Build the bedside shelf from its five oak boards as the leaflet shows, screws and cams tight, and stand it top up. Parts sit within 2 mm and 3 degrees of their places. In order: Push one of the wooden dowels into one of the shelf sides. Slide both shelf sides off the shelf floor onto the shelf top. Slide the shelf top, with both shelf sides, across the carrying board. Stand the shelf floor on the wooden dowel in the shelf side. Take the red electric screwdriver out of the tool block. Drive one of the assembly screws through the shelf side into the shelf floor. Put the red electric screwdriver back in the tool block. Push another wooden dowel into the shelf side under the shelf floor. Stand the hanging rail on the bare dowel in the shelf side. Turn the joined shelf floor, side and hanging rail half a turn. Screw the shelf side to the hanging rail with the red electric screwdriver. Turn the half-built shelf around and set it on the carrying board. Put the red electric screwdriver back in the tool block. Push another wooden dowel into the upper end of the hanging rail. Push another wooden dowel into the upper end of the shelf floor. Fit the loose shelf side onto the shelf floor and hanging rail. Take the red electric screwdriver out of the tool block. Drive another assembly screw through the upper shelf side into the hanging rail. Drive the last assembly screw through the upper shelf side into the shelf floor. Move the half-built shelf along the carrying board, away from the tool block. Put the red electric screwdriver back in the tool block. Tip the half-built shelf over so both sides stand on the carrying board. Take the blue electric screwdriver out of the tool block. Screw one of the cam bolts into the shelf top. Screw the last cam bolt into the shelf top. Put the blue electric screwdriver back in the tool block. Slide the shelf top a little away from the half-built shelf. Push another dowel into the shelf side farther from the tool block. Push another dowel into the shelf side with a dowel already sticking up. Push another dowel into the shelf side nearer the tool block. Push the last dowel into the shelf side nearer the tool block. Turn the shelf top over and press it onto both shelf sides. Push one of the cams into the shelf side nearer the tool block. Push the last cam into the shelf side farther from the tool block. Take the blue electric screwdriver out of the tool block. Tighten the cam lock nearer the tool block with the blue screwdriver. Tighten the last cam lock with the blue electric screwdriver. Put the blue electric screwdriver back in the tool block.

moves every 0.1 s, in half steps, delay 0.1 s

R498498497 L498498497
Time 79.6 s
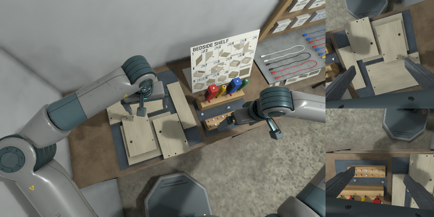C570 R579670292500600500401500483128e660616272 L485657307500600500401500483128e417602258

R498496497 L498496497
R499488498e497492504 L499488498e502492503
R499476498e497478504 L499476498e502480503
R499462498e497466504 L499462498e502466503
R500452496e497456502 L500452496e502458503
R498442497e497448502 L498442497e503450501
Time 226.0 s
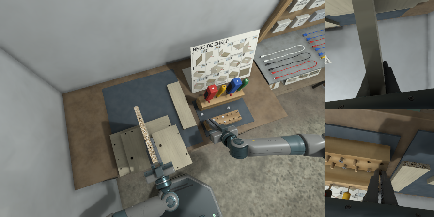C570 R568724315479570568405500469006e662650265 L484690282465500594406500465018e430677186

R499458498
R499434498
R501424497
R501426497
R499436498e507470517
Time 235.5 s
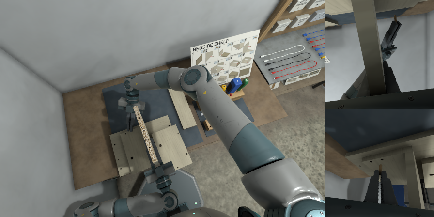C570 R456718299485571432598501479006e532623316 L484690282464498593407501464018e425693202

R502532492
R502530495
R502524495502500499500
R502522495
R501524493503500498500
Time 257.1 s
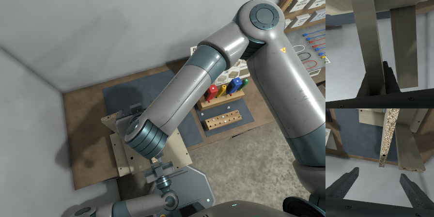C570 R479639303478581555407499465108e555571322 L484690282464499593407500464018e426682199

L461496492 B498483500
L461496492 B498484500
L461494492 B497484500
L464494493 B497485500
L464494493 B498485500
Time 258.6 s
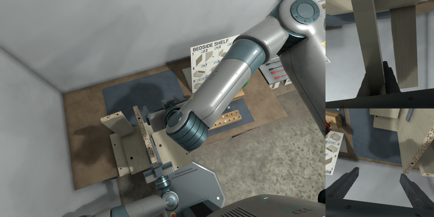C570 R499639306479581555406499465108e575571326 L483690282465498594406501465018e429669195

L489496497 B499496500
L494496497 B500497500
L495496498
hold
hold
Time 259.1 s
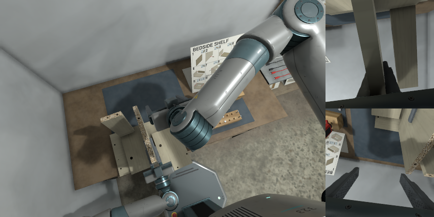C570 R501639307478581555406499465108e576571326 L483690282465498594406500465018e429668194

hold
hold
hold
L503494498502500499500
hold
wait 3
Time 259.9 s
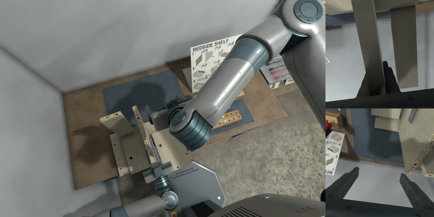C570 R501639307479581555406499465108e577571326 L483690282465498594406501465018e429668194

R506500499500500500460 L503490498
R521508509497500499460 L503472498
R537520521495500498460 L503450498
R563534538492498498488 L503428501503500501500
R584546551490498499500 L501416506510500501500
R600556563489500497500e627540538 L496420521519500485500
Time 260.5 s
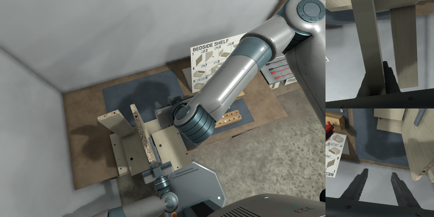C570 R507643311479583552407499464061e588575331 L482683282465502594407503465018e427666194

R607562568490502499500e634540530 L489430538523500464500
R609562567490504499500 L483438551527500446500
R611564566492504498500 L480442555529498438500e486482533
R613562562494504497500 L479452553530498435500e490486531
R615564561494502497500 L481464552532498434500e493490525
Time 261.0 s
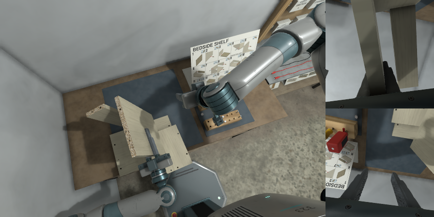C570 R530657327481587546406498466061e618584336 L479670291464502593416543467018e424663199

R617564561496502497500 L484484546530498435500e496496514
R617562561496504497500 L484500541532498434500e501500506
R613558558 L487518535529498433500
R605554556501506497500 L489530529530500430500
R588544547 L491538521528500431500
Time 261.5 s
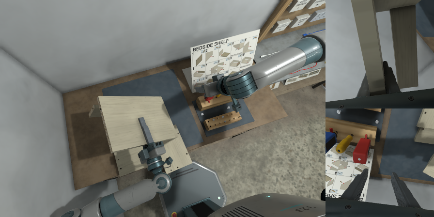C570 R554671341484589544405499468061e647592332 L475671302464502593453586480018e424663200

R566532536e562514479 L493540516530500430500e509512488
R540516521502502499500 L494534506530498430500e513516486
R518504508 L497518499530498428500
L500496491530498428500
L504474486530500428500
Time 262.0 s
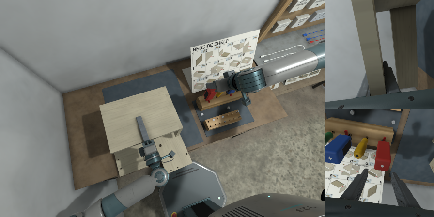C570 R565677348486588545405500470061e656594329 L473679304465503593507600499018e427666195

L506458478530500428500
L509452472532500427500
L512458464532498427500e504504470
L511468459532498427500
L515484453531498425500
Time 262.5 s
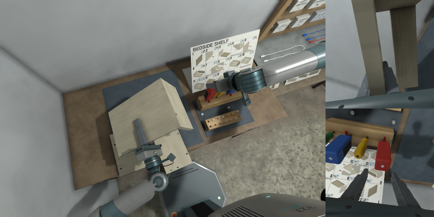C570 R565677348486588545405500470061e655594329 L475673299466504594558579518018e427666188

L516500447531500425500
L518518442531500425500
L518530439530500428500
L520538438529498429500e521510447
L520542443525498435500
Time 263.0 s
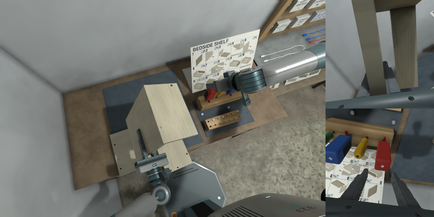C570 R565677348486588545405500470061e655594329 L478677288468502595590530530018e431668175

L515546457519498452500
L509548475512500473500
L505546488507500487500
L504544495
L502540499
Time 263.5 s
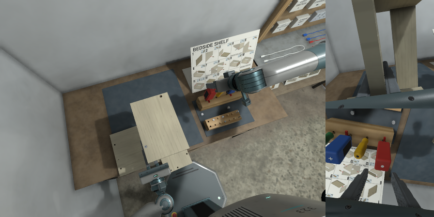C570 R565677348486588545405500470061e655594329 L480688281468503595595502532018e434670169

L502534499
L503520496
L503506496
hold
hold
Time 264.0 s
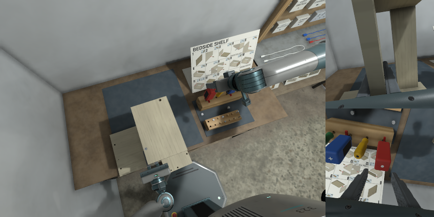C570 R565677347486588545405500470061e655594330 L480695281467501594594500533018e436671169

hold
R498522501
R496546500
R496570500
R498580501e487552501
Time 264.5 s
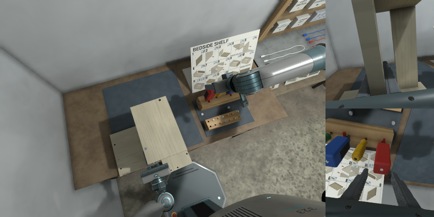C570 R564684348486588545405500470061e654599330 L480695281467501594594500533018e436671169

R499582498e487548501
R499578498
R501566497
R502556499
R503534498
